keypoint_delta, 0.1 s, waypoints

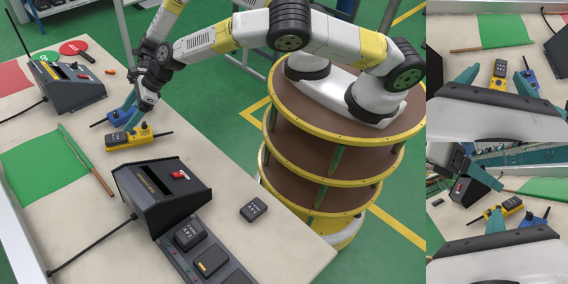R -282 745 883, -10 36 -93, -99 0 11, 0. L -293 706 769, -63 75 -18, -28 0 96, 90. Camera 842, -1 73 68, 100 1 0

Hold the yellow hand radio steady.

R500500500500500500500500500 L484533516495494487490493506
